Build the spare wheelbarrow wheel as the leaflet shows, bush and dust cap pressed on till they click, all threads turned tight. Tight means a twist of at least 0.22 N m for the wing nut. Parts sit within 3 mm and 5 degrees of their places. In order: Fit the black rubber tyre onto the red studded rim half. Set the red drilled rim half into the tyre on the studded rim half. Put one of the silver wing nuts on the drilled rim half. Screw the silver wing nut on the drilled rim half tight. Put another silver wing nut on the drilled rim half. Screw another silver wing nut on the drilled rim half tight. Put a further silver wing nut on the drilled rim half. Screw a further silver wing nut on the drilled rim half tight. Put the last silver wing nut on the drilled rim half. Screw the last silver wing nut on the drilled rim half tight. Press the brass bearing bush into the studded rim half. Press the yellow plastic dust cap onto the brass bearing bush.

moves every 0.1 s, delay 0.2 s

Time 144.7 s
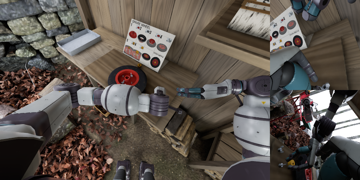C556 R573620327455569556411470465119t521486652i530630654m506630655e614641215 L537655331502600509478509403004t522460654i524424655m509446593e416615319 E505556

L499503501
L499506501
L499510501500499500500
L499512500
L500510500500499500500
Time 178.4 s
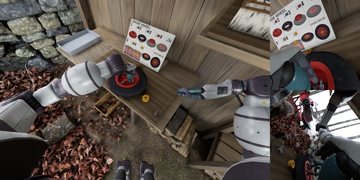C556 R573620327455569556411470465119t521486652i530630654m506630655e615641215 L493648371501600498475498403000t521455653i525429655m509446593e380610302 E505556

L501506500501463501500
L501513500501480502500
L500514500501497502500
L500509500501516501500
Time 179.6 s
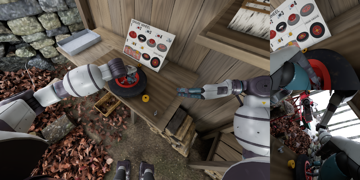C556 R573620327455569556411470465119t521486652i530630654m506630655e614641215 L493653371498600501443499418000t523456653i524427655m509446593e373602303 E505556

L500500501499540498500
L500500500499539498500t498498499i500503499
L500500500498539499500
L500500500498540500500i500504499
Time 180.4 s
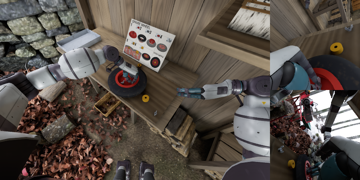C556 R573620327455569556411470465119t521486652i530630654m506630655e614641215 L493653371500600501401500512000t520455653i524426656m509446593e377591314 E505556

L501500500500558501500t501500500
L500500500500557502500e550485534
L500500500500549502500t500501500e542482529
L500498501500534502500
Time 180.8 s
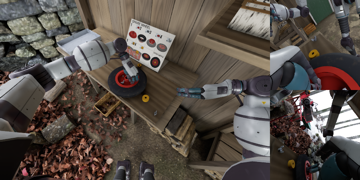C556 R573620327455569556411470465119t521486652i530630654m506630655e614641215 L494653371502600501436500577000t521454653i524428655m509446593e393589326 E505556

L499494501500505502500
L499489501500477502500
L498486501500456501500
L498488500500445500500i500501500
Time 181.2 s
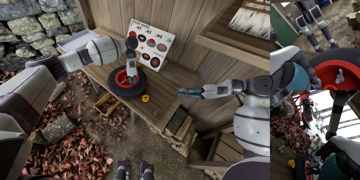C556 R573620327455569556411470465119t521486652i530630654m506630655e614641215 L494652371501600500477500597000t521456653i524430655m509446593e404585333 E505556

L498494500501441499500i499497501
L499497500501443498500
L499499500501448498500i500497501
L500499500501453498500
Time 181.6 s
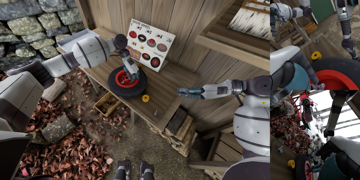C556 R573620327455569556411470465119t521486652i530630654m506630655e615641215 L494647371498600500420499559000t521455653i525431654m509446593e388587324 E505556

L501499500501456498500
L500500500501458498500e479514473
L500500500502459498500
L500500499502460498500
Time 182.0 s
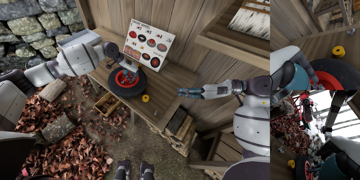C556 R573620327454569556411470465119t521486652i530630654m506630655e614641215 L493647371498600499401498488000t521455653i525429655m509446593e372590311 E505556

L500497500502459498500
L501499500501459499500
L501500499501457499500
L501499500502453500500
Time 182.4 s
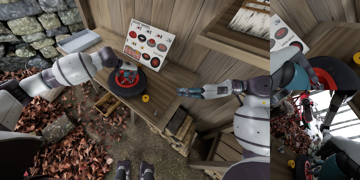C556 R573620327455569556411470465119t521486652i530630654m506630655e614641215 L493648371500600499424499436000t521455653i525429655m509446593e371597304 E505556

L501499500502449500500
L501498500502445500500
L501498500502443500500e554535510
L501501500501449501500e551525514
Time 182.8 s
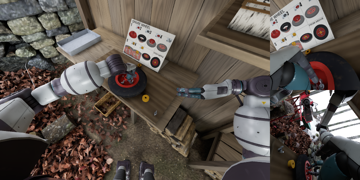C556 R573620327455569556411470465119t521486652i530630654m506630655e615641215 L493648371500600498471498404000t521455653i525428655m509446593e379608303 E505556

L501505500501460501500
L501511501501477502500
L500514500501493501500
L499510500501512501500e485493498
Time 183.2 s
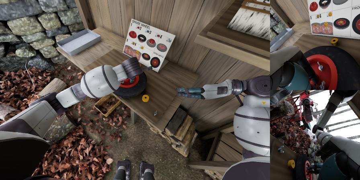C556 R573620327455569556411470465119t521486652i530630654m506630655e614641215 L492649371501600499540498408000t521455653i525428655m509446593e397619306 E505556

L500505500501528500500e469487493
L500501501501543500500e455479489
L499501501501553500500t500499500
L499499500500556499500
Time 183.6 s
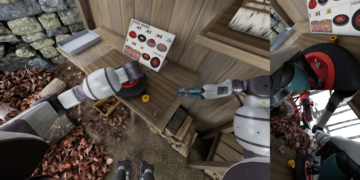C556 R573620327455569556411470465119t521486652i530630654m506630655e614641215 L493653371499600499522499402000t521456653i525428655m509446593e390617304 E505556

L499499500500554498500e455460497
L500499501500548498500i500502499
L500499501500540498500
L500499501499525497500t498498500i500503499
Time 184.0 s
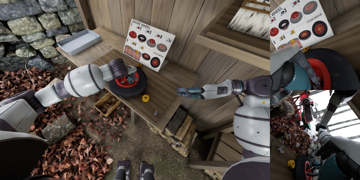C556 R573620327455569556411470465119t521486652i530630654m506630655e615641215 L493653371498600500456499410000t523456654i524426656m509446593e376606303 E505556

L500499500499511497500t497497499i500504499
Lt496497499
Li501505499
Lt495497498i501506498
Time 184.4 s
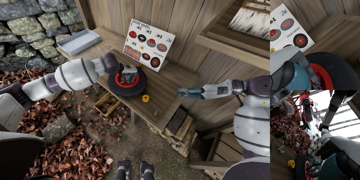C556 R573620327455569556411470465119t521486652i530630654m506630655e614641215 L493653371499600500425500434000t524457654i524426656m509446593e370597304 E505556

L501499500500500500500i501507498
L501500500500505500500t495496498
L501499500500516500500i501507498
L500499499500525500500t495495499
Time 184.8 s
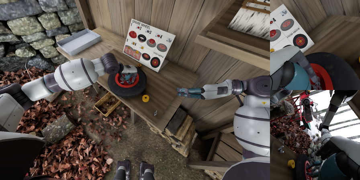C556 R573620327455569556411470465119t521486652i530630654m506630655e614641215 L493653371500600500425500434000t523457653i524426655m509446593e370597304 E505556

L501499500500528500500i501507498
L501499500500525500500t494494499i501508498
L501499500500515500500i501509498
Lt492493498
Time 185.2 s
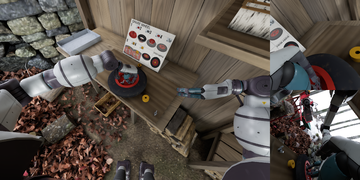C556 R573620327455569556411470465119t521486652i530630654m506630655e615641215 L493653371500600501409500458001t523457654i524426655m509446593e370593307 E505556

Lt492493497i502510497
Lt491492497i501511497
L500500499499504500500
L500500499499512500500t491491496i502511496
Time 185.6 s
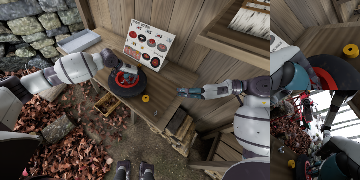C556 R573620327455569556411470465119t521486652i530630654m506630655e614641215 L493653371500600501405500470001t524457654i524426656m509446593e371591308 E505556

L501500499500520500500t490491496i502512496
L501500499500524500500e510494512
L501499499499521500500i502513496
L500499499499512500500t488490496i502514495
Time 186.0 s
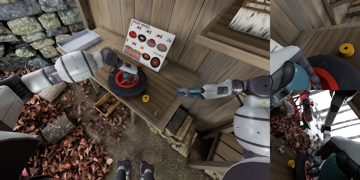C556 R573620327455569556411470465119t521486652i530630654m506630655e614641215 L493653371500600501401500483001t524457654i524426656m509446593e372591310 E505556

Lt487489496i502515495
hold
Lt486488496i503516495
L501499499500496500500t485492496i502512495
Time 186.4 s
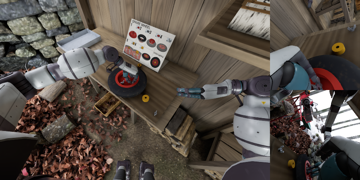C556 R573620327455569556411470465119t521486652i530630654m506630655e614641215 L493653372501600500400501501002t525457654i524425656m509446593e374590313 E505556

L500500499500481500500t485493495
L500500498500469500500t485493495e489512482
L499497499500463500500t486493496i502510496e491520479
L499494500500464499500t489494496
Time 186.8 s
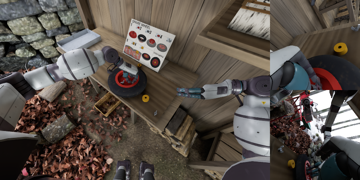C556 R573620327455569556411470465119t521486652i530630654m506630655e614641215 L493653371500600500401500489001t523457653i524426655m509446593e373590311 E505556

L499488501501472499500t492496497
L500483501501482500500t496496498i501507497
L500482500501490500500t505500501i499498501
L502483498500495500500t510499502i499496502m500500498
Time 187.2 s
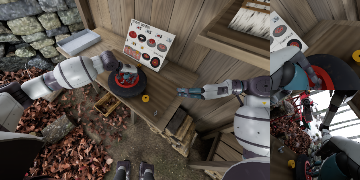C556 R573619327455569556411470465119t521486652i530630654m506630655e614641215 L493651371501600500418500443000t511455650i525432652m509446593e370596304 E505556

L505488493500501500500t509506503i498491503m500500499
L511495485500507500500t506505502i499493502m500500501
L519500475500514500500m500500501
L526499466501519499500
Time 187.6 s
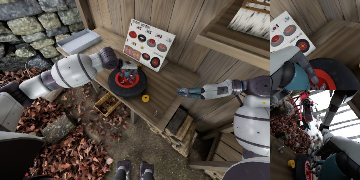C556 R573620327455569556411470465119t521486652i530630654m506630655e614641215 L494644370501600500423501436000t519455652i525430653m509446592e370596305 E505556

L531498459500523498500
L533497457500525498500
L534497456500526498500
L534498456500526498500
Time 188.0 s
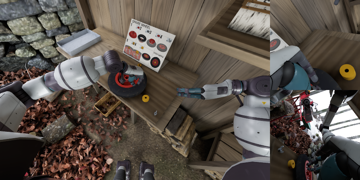C556 R573620327455569556411470465119t521486652i530630654m506630655e614641215 L504644357502600501410502457003t521459653i524425654m509446593e373597306 E505556

L533498456499525498500e520502515
L534498456499525498500
L533499458500525498500
L532504459499524498500
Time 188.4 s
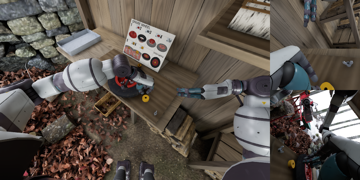C556 R573620327455569556411470465119t521486652i530630654m506630655e614641215 L518643338505600500400505492003t521459653i524425654m509446593e380598311 E505556

L527510464499521498500
L522517472499516498500
L514524481499510499500
L508526490500506500500
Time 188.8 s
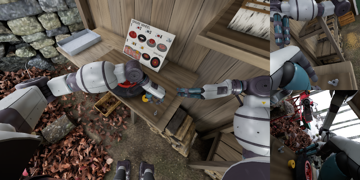C556 R573620327455569556411470465119t521486652i530630654m506630655e614641215 L530644322507600498404508526003t521459653i524425654m509446593e391602317 E505556

L503521496
L501513499
L500506500
hold
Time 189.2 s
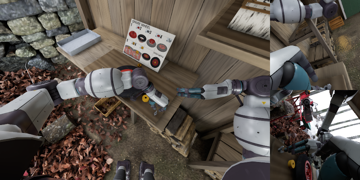C556 R573620327455569556411470465119t521486652i530630654m506630655e614641215 L535653316508600497407508536003t521459653i524425654m509446593e396607316 E505556

L500500500
hold
L500501500
L500503500
L500507500
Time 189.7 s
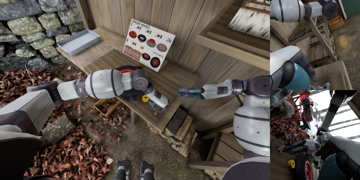C556 R573620327455569556411470465119t521486652i530630654m506630655e614641215 L535655316508600497407508536003t521459653i524425654m509446593e396607316 E505556

L500511500
L500512500500499499500
L501510501
L500507501
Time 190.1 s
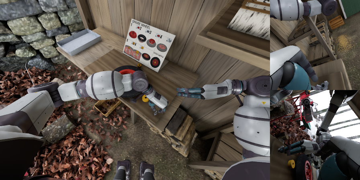C556 R573620327455569556411470465119t521486652i530630654m506630655e614641215 L535658316508600497407508536003t521459653i524425654m509446593e396608315 E505556

hold
hold
hold
Lt500498500
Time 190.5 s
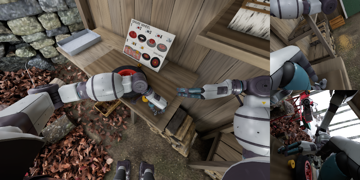C556 R573620327455569556411470465119t521486652i530630654m506630655e614641215 L535661316509600497407509535003t521459653i524425654m509446593e396610314 E505556

Lt500496500i500503500
Lt500496500
Lt500496500i500504500
Lt500496500i500504500
Lt500496500
Lt500496500i501504500
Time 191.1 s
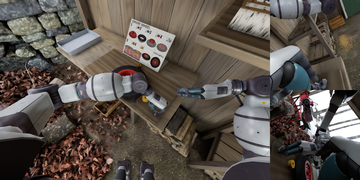C556 R573620327455569556411470465119t521486652i530630654m506630655e614641215 L535661316509600497407509535000t521454653i524429655m509446593e396610314 E505556

Lt500500499i500501500
Lt501497499i501504499m500500498
Lt501494498i501506498m500501496
hold
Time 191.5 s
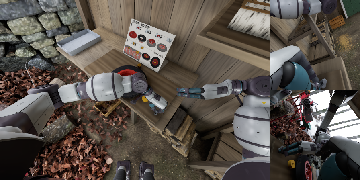C556 R573620327455569556411470465119t521486652i530630654m506630655e614641215 L535661316509600497407509535000t521453653i524430655m509446593e396610314 E505556

L500497500t500494498i501506498m500500496
L500492500m500500496
L500482500m500500496
L500473500m500500496
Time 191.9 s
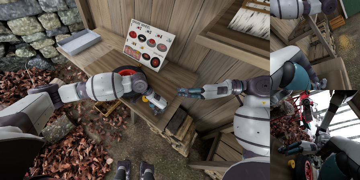C556 R573620327455569556411470465119t521486652i530630654m506630655e614641215 L535660316509600497407509535000t522451653i525432655m509446588e396610314 E505556

L499464502500499500500e498483512
L496461505499496500500m500500496
L491466510499491500500
L485476515500486500500m500499497
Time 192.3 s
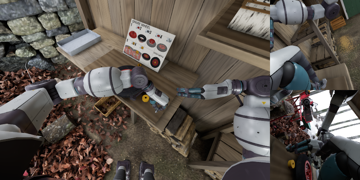C556 R573620327455569556411470465119t521486652i530630654m506630655e614641215 L534646317509600497406509533000t522451653i525432655m509446583e394604318 E505556

L479485521500479500500
L474493527500472500500
L470499532500465500500m500499499
L468501534500460500500
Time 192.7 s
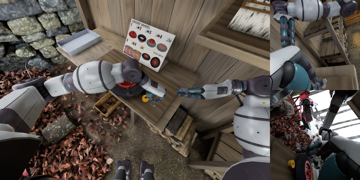C556 R573620327454569556411470465119t521486652i530630654m506630655e614641215 L528639324509600499401509510000t522451653i525432655m509445580e388601316 E505556

L468501534501458500500
L470501533501457500500
L471501531501456500500
L472502531501456500500
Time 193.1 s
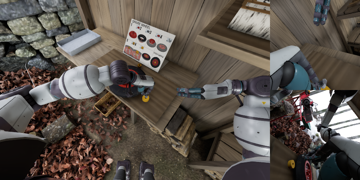C556 R573620327454569556411470465119t521486652i530630654m506630655e614641215 L515639338508600503411508455000t522451653i525432655m509444579e377603305 E505556

L473501531501456501500
L473501531501456501500
L473501531501456501500e525522500
L473502531501456501500e529520505
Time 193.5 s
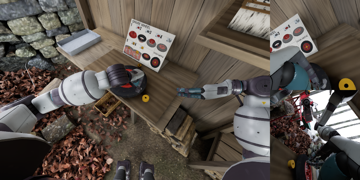C556 R573620327455569556411470465119t521486652i530630654m506630655e614641215 L502639353505600507461508408000t521451653i525432655m509444579e380614297 E505556

L472501533501456502500e533518509
L470502534501456502500e536517511
L469502536500457502500e536513512
L472503534500461502500e530503518
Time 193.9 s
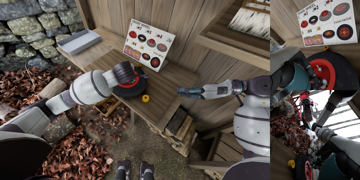C556 R573620327455569556411470465119t521486652i530630654m506630655e614641215 L489639367500600508523508403000t521451653i525432655m509444579e391621299 E505556

L485500525501474502500e508474532
L492503514500486502500e484447543
L489503509500491502500t502494498e478444537
L487505508499491501500e487465522
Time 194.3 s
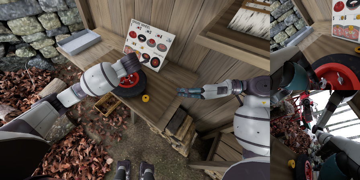C556 R573620327455569556411470465119t521486652i530630654m506630655e614641215 L482640377496600508557509418000t521451653i525432655m509444579e397620306 E505556

L491503508499492500500e496481512
L494503507499493500500e499484511
L494502508499493500500e498480513
L493506508499493500500e498484511
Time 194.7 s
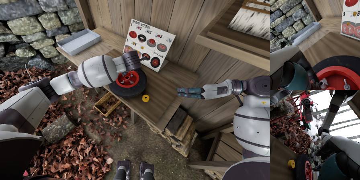C556 R573620327455569556411470465119t521486652i530630654m506630655e615641215 L478642381494600507566509426000t522451653i525432655m509444579e392603317 E505556

L491512509500492500500e501494505
L493516507500493500500
L496513504
L499508501
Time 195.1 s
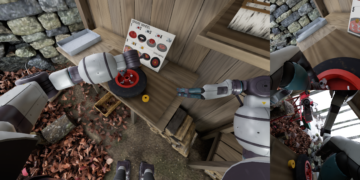C556 R573620327455569556411470465119t521486652i530630654m506630655e614641215 L474646384493600506574509434000t522451653i525432655m509444579e391597320 E505556

L500503500
hold
hold
L501501500
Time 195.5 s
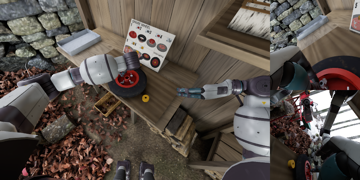C556 R573620327455569556411470465119t521486652i530630654m506630655e614641215 L474648385493600506575509435000t522451653i525432655m509444579e392599320 E505556

L502502500
L502504500
L502505501
L501506501
L500507500
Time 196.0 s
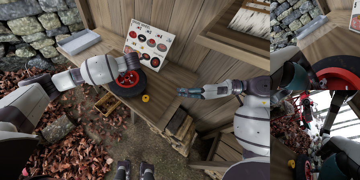C556 R573620327455569556411470465119t521486652i530630654m506630655e614641215 L474650385493600506575509435000t522451653i525432655m509444579e393600320 E505556

L500506500
L500506500
hold
hold
